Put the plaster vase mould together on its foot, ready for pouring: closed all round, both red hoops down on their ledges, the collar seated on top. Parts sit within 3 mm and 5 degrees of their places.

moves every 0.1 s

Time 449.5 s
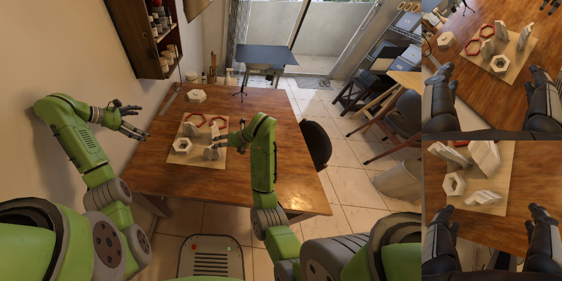C551 R520636346469588535594533501126t518426647i518574647m482574647r482426647e546630265 L421610358558568546542523412126t518574647i518426647m482426647r482574647e423610278

R501499499 L501499499
B501501497
B505504489
B509508478
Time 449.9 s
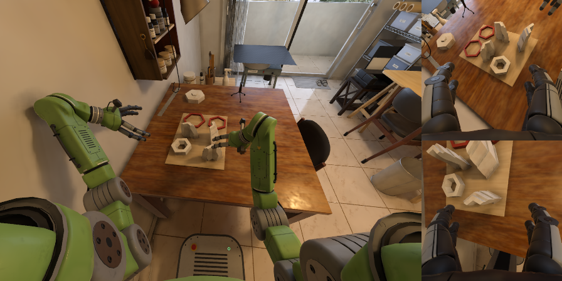C551 R520635346469588535594533501126t518426647i518574647m482574647r482426647e545630266 L421609359558568546542524412126t518574647i518426647m482426647r482574647e422610278

B514512467
B518515457
B523519448
B526521440
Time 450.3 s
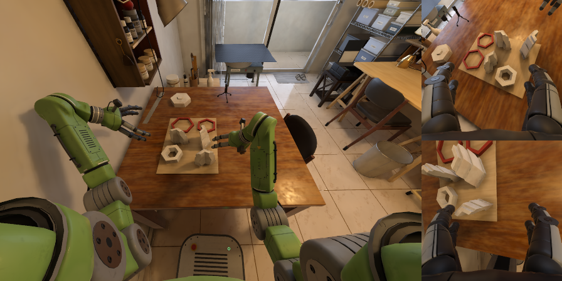C551 R520636346469588535595533501126t518426647i518574647m482574647r482426647e546630266 L421609359558568546542523412126t518574647i518426647m482426647r482574647e422610275

B529523433
R501500499 B531525427
B533526423
B535526421
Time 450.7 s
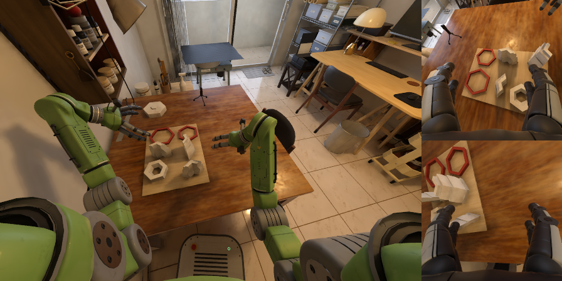C551 R520636346469588535595533501126t518426647i518574647m482574647r482426647e546630265 L421610359558568546542523412126t518574647i518426647m482426647r482574647e423610274

B535527421
B534527421
B533526424
B532525428
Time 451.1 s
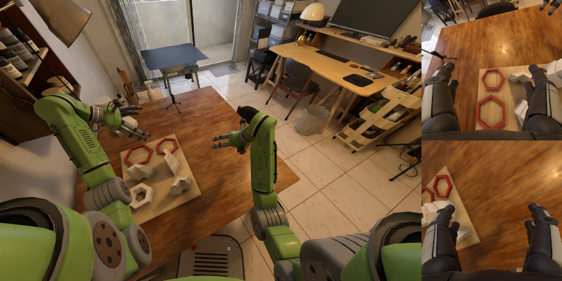C551 R520636346469588535595533501126t518426647i518574647m482574647r482426647e546630265 L421610358558568546542523412126t518574647i518426647m482426647r482574647e423610278

B529523434
B525520440
B522517448
B518515458
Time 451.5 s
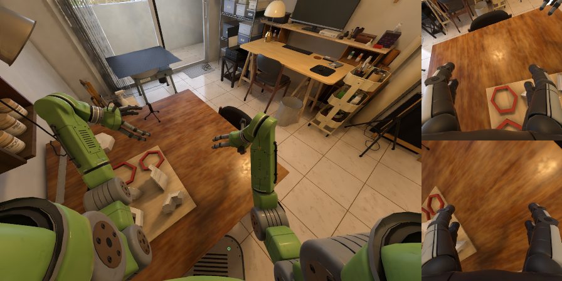C551 R521636346469589535595533501126t518426647i518574647m482574647r482426647e547630265 L422610358558568546542523412126t518574647i518426647m482426647r482574647e423610277

B513512468
B509508478
B505504489
hold
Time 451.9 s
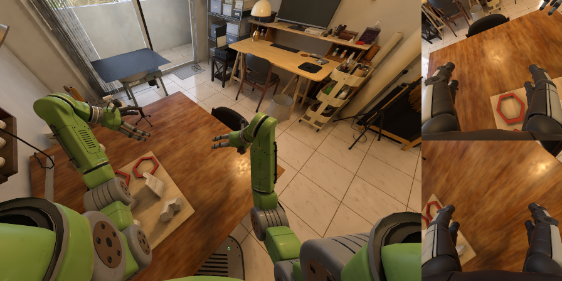C551 R520636345469588535595533501126t518426647i518574647m482574647r482426647e546630264 L421610358558568546542523412126t518574647i518426647m482426647r482574647e423610277

hold
hold
hold
hold
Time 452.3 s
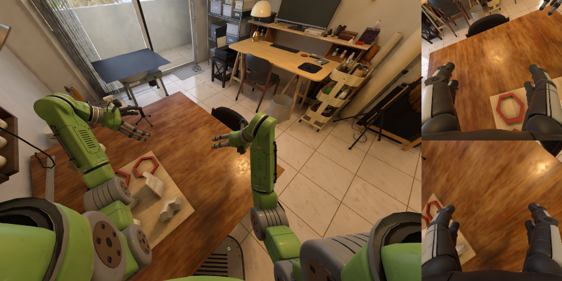C551 R520636346469588535594533501126t518426647i518574647m482574647r482426647e546630266 L421609358558568546542523412126t518574647i518426647m482426647r482574647e422610278

R507500501500502500500 L499501502502500501500t500496500i500504500m500504500r500496500
R516499502500504500500 L497503504504499503500t500490500i500510500m500510500r500490500
R528499504500507500500 L494505506507499506500t500488500i500512500m500512500r500488500
R538499505500510500500 L491507509510499508500t500490500i500511500m500511500r500489500
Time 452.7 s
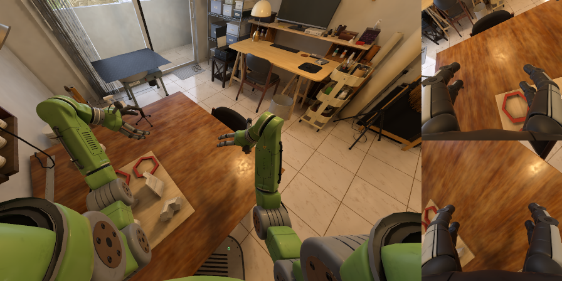C551 R529636348472589537594533493126t518426647i518574647m482574647r482426647e548630265 L419612361553567551541532415110t518563647i518437647m482437647r482563647e423613278

R547500505500512500500 L487511512511498511500t500493500i500511500m500511500r500489500
R553500504500513500500 L484513513512497513500t500495500i500511500m500511500r500489500
R555500501500514500500 L482512512512498514500t500495500i500511500m500511500r500489500
R555499498500514499500 L480512511511498515500t500494500i500511500m500511500r500489500
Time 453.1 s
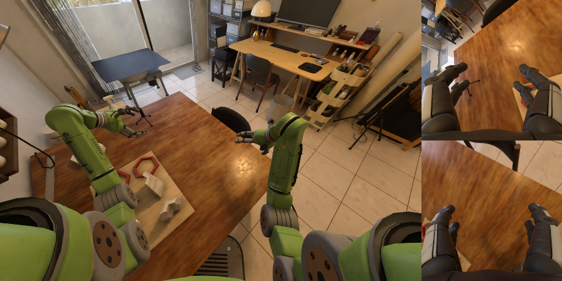C551 R551636349479588542591533475126t518426647i518574647m482574647r482426647e553630265 L411617367539566564535553423089t518555647i518450647m482450647r482550647e423621277

R555499495500515499500 L478513510510497516500t500493500i500509500m500509500r500491500
R554500492500515499500 L476513509509497516500t500492500i500504500m500504500r500496500
R554500489500514499500 L475513507508497517500t500491500i500503500m500503500r500497500
R554499487500514499500 L474513506507497518500t500499500i500506500m500506500r500494500
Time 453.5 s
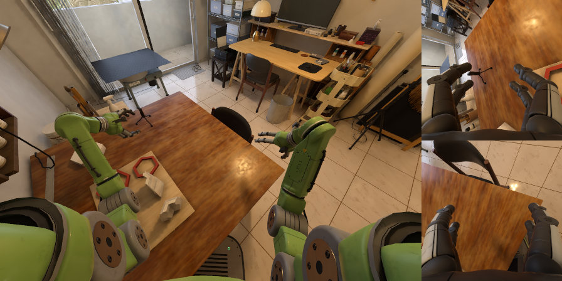C551 R575636346489588545584533456126t518426647i518574647m482574647r482426647e559630263 L399623372521565573522570432073t518545647i518457647m482457647r482543647e424626276

R553500484500515499500 L473513506506497518500t500489499i500524496m500524496r500476496
R552500481500515499500 L472512505505497518500t500499500i500501500m500501500r500499500
R551500478500514499500 L471512503503496519500t500496500i500501500m500501500r500499500
R550499476500514500500 L470512502502496519500t500502500i500488501m500488501r500512501
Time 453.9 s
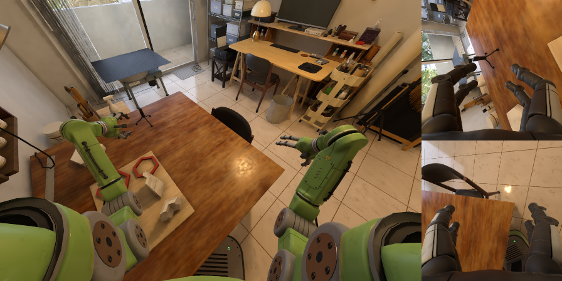C551 R595636339498588547574533441126t518426647i518574647m482574647r482426647e565630260 L388628374503564577507577436061t518542647i518465646m482465646r482535646e425630274

R548500473500514500500 L469513502501496518500
R547500471500515499500 L469513501499496518500
R545500468499515499500 L468513499498496519500
R542499467499514499500 L468512498497497519500
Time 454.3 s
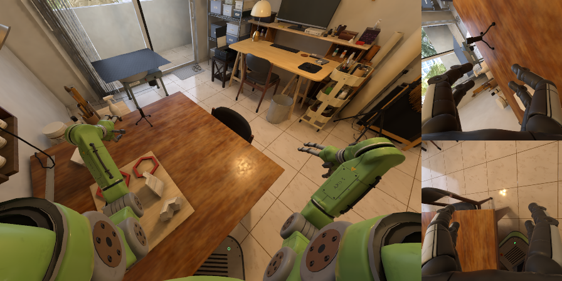C551 R618636325509588546557533425126t518426647i518574647m482574647r482426647e569630256 L372635375480562575487575435068t518542647i518459646m482459646r482541646e425632273

R537499468500513499500 L467513497496496518500
R531500471500511499500 L468513496495496517500
R522500478499508500500 L468513496493496517500
R514500485499505500500 L468512495492496517500
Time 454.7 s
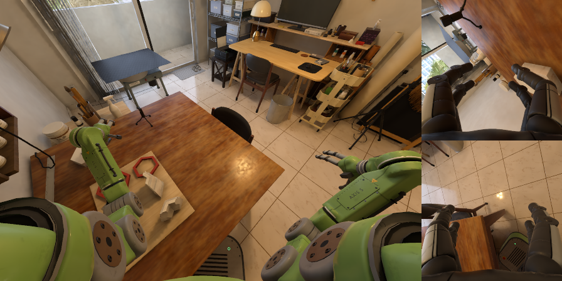C551 R630636315515588544546533418126t518426647i518574647m482574647r482426647e572630253 L357640374461561568472563428068t518542647i518458646m482458646r482542646e424633274

R507499492 L468513494491496516500
R502500497500501499500 L468512492490496516500
L469513491490496515500
L471513491489495514500
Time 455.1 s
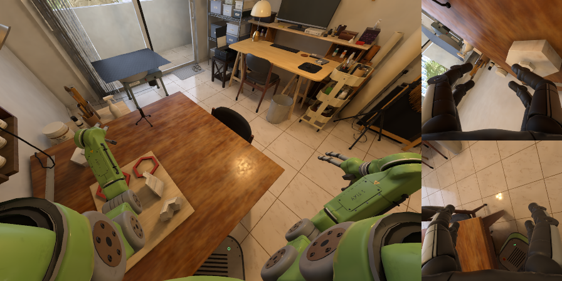C551 R631636314517588544545533417126t518426647i518574647m482574647r482426647e572630252 L343646370444560557464544418068t518542647i518458646m482458646r482542646e423633276

R500499499 L472512490488495513500
L472512489487496512500
L473512488486496512500
L475512487485495511500
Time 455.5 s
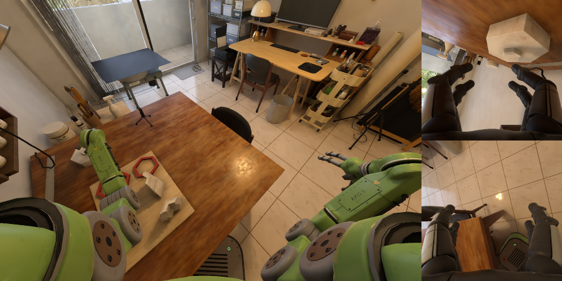C551 R631636314517588544545533417126t518426647i518574647m482574647r482426647e572630252 L332651366432558544462523410068t518542647i518458646m482458646r482542646e420631279

L479511488486496508500
L483509489488496506500
L488506491491497505500
L493504494494498503500
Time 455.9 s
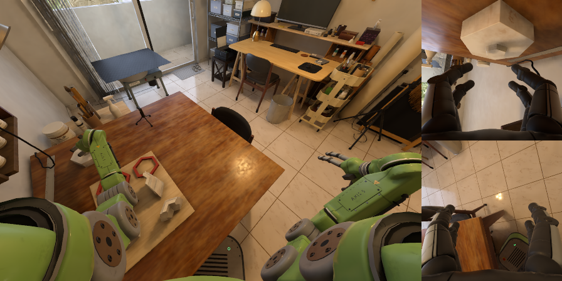C551 R631636314517588544545533417126t518426647i518574647m482574647r482426647e573630252 L324655362424558530465503406068t518542647i518458646m482458646r482542646e418628282

L497501496
hold
hold
L500499499
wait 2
R501499498
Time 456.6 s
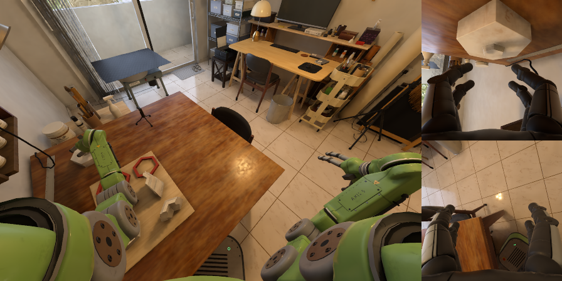C551 R631636314517588544545533417126t518426647i518574647m482574647r482426647e572630252 L323655361423558528466500406068t518542647i518458646m482458646r482542646e418628282

L500499498
hold
hold
hold
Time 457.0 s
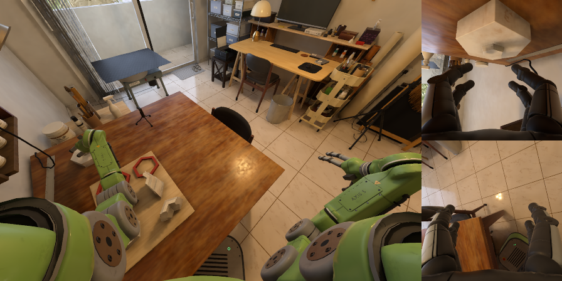C551 R632636313517588544545533417126t518426647i518574647m482574647r482426647e573629252 L323655361423558528466500406068t518542647i518458646m482458646r482542646e418628282

L495502501
L488506503
L481511505500500501500
L477514507
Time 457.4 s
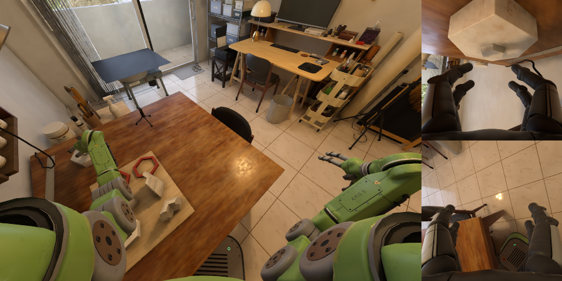C551 R632636313517588544545533417126t518426647i518574647m482574647r482426647e572629252 L317659363423557527466500406068t518542647i518458646m482458646r482542646e414625285

L481516505
L487516503
L494515501
L499511500
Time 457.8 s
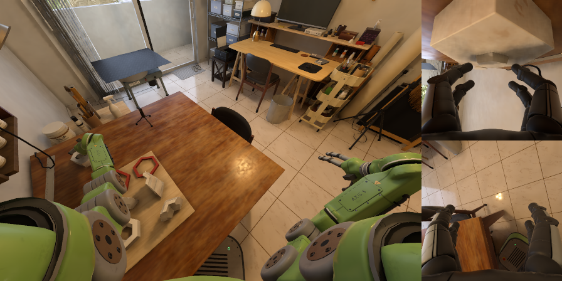C551 R632635313517588544545533417126t518426647i518574647m482574647r482426647e573629252 L312666364423557527466500406068t518542647i518458646m482458646r482542646e410620288

L501506499
hold
hold
R500500499 Lt500497500i500503500m500503500r500497500
Lt500495500i500505500m500505500r500495500
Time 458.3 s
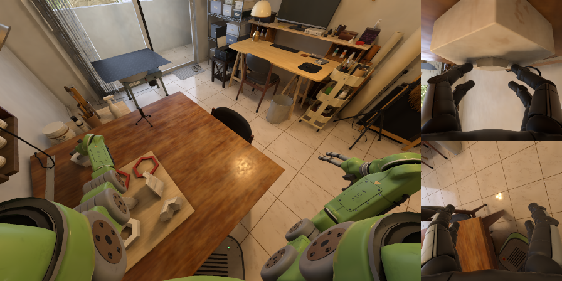C551 R632636313517588544545533417126t518426647i518574647m482574647r482426647e573630252 L312667364423557528466500406066t518541647i518459646m482459646r482540646e409619288

Lt500495500
Lt500495500i500505500m500505500r500495500
Lt500495500i500505500m500505500r500495500
Lt500495500i500505500m500505500r500495500
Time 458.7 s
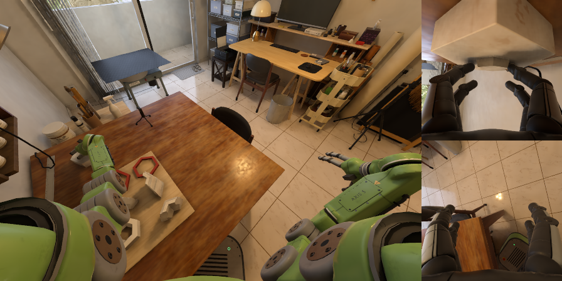C551 R632636313517588544545533417126t518426647i518574647m482574647r482426647e572630252 L312667364423557528466500406056t518535647i518462646m482465646r482535646e409619288

Lt500495500i500505500m500505500r500495500
L500500499t500495500i500505500m500505500r500495500
Lt500499500i500505500m500505500r500495500
Li500505500m500505500r500495500
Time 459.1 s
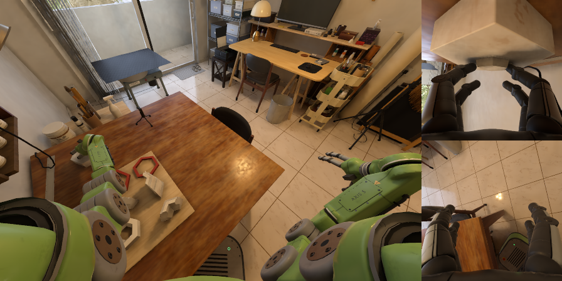C551 R632636313517588544545533417126t518426647i518574647m482574647r482426647e572630252 L312667365423557528466500406051t518532647i518465647m482471646r482529646e409619289

Lt500501500i500505500m500505500r500495500
Li500505500m500505500r500495500
Li500505500m500505500r500495500
Li500505500m500505500r500495500
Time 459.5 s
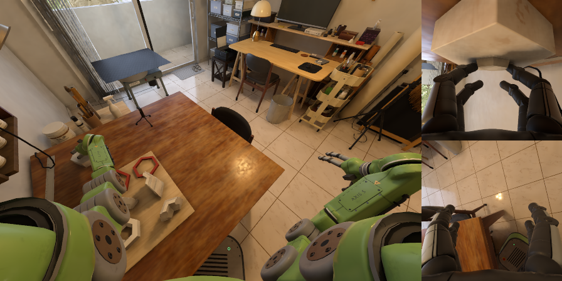C551 R632636313517588544545533417126t518426647i518574647m482574647r482426647e572630252 L312667365423557528466500406049t518533647i518468647m482477646r482523646e409619288

Li500505500m500505500r500495500
Li500505500m500505500r500495500
Li500506500m500505500r500495500
Li500501500m500505500r500495500
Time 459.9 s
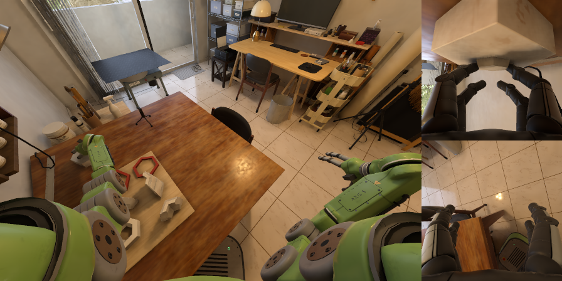C551 R632636313517588544545533417126t518426647i518574647m482574647r482426647e572630252 L312667365423557528466500406047t518533647i518470647m482483646r482517646e409619288

Lm500505500r500495500
Lm500505500r500495500
Lm500505500r500495500
Lm500505500r500495500
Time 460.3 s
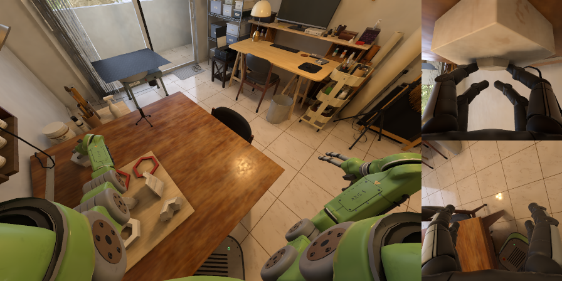C551 R632636313517588544545533417126t518426647i518574647m482574647r482426647e572630252 L312667365423557528466500406048t518533647i518469647m482488647r482512647e409619289

Lm500505500r500495500
Lm500505500r500495500
Lm500505500r500495500
Lt500493498i500510497m500508496r500492496
Lt500479494i500530490m500525485r500475485
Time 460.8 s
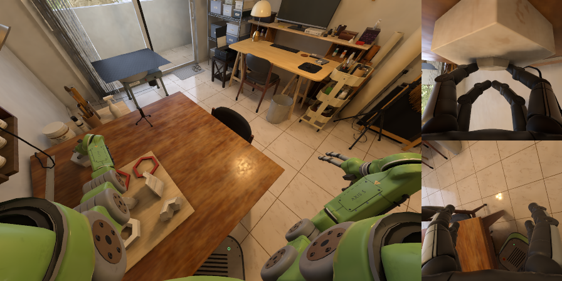C551 R632636313517588544545533417126t518426647i518574647m482574647r482426647e572630252 L312667365423557528466500406048t518533647i518469647m482493647r482507647e409619288

Lt500467487i500545478m500538471r500462471
Lt500465485i500548474m500540467r500460467
Lt500465485i500548474m500540467r500460467
Lm500540468
Lr500460468
hold
L502500499
L507500501500499500500
L515500504
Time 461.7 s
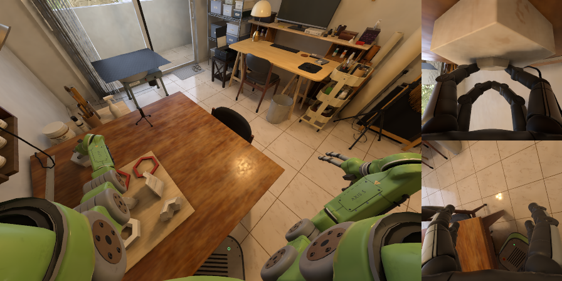C551 R632636313517588544545533417126t518426647i518574647m482574647r482426647e573630252 L312667365422557527467500406042t518530646i518472646m482495645r482505645e410619289

L528500509500498500500
L537500513500497500500
L542500516500497500500
L543500517500497500500
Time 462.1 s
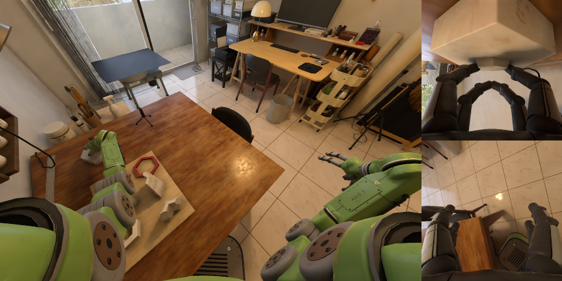C551 R632636313517588544545533417126t518426647i518574647m482574647r482426647e573630253 L326667370421557525470500405041t518530646i518472646m482495645r482504645e417623290

L543500517
L543500517500499499500
L542500517
L542500517
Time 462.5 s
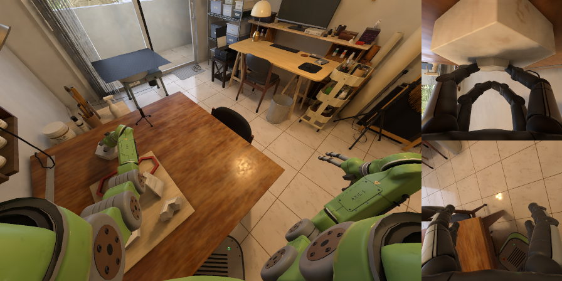C551 R632636313517588544545533417126t518426647i518574647m482574647r482426647e572630252 L343667377421557523472500404041t518530646i518472646m482495645r482504645e425624293

L543500518
L543501518500501500500
L543501518500502500500
L542500518500503499500
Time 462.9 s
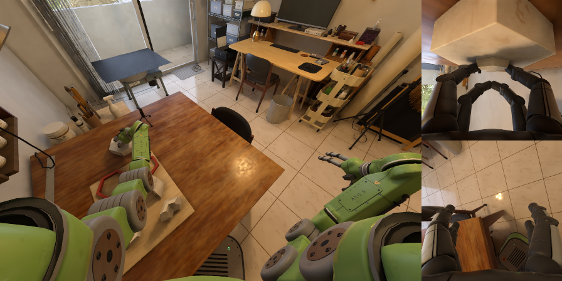C551 R632636313517588544545533417126t518426647i518574647m482574647r482426647e572630252 L360667384421557524471500404042t518530646i518472646m482495645r482504645e433624296

L542500518500503499500
L542500519500503500500
L542500519500504500500
L542500519500504499500
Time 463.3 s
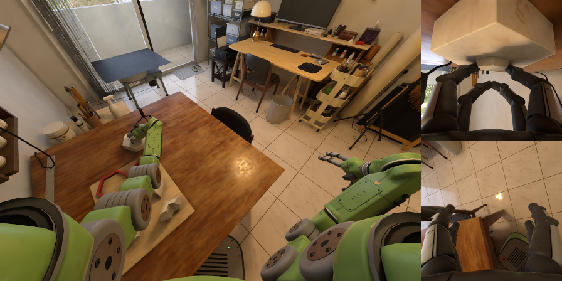C551 R632636313517588544545533417126t518426647i518574647m482574647r482426647e572630252 L376667392422557527468500405041t518530646i518472646m482495645r482504645e440622300

L542500517500504499500
L544500515500504500500
L544500512
L545501509500502499500
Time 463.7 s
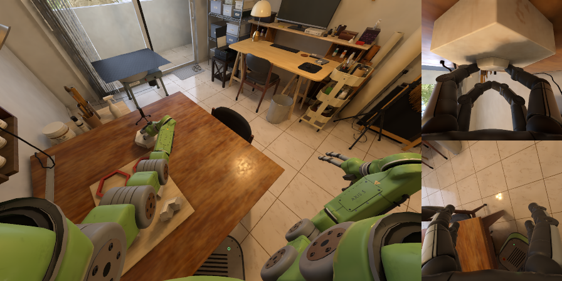C551 R632636313517588544545533417126t518426647i518574647m482574647r482426647e572630252 L395667399423556531463499407041t518530646i518472646m482495645r482504645e447619304

L545500505500502499500
L546500501
L545500496
L545500491
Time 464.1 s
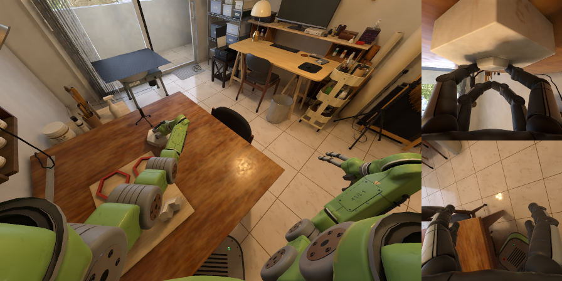C551 R631636313517588544545533417126t518426647i518574647m482574647r482426647e572630252 L414667400424557532461500408041t518529646i518472646m482495645r482504645e455618304

L543500486
L542500483500499499500
L542501481500498500500
L542500482500497500500
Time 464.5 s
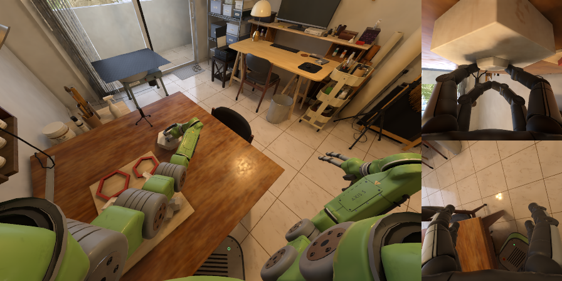C551 R631636313517588544545533417126t518426647i518574647m482574647r482426647e572630252 L432667394424557531462500407041t518529646i518472646m482495645r482504645e463621299

L542500482499497499500e519502495
L541501481499497499500
L540500480500497500500
L540500479
